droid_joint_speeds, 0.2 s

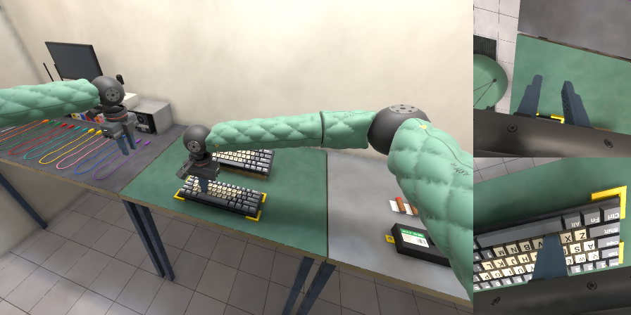R joints 90 8 -100 99 -92 80 -79, 645 217 44, 0 0 -100, 17 99 0, 0. L joints 108 74 -109 110 93 -86 -64, 690 500 153, 0 0 -100, 99 -16 0, 28. Torso joints 602. Camera 149 21 576, 79 13 -60, 16 -99 0

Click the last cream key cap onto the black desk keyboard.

[-0.03, -0.01, -0.02, -0.02, -0.03, -0.02, 0.00, 1.00, 0.00, 0.00, 0.00, 0.00, 0.00, 0.00, 0.00, 0.75, 0.000]
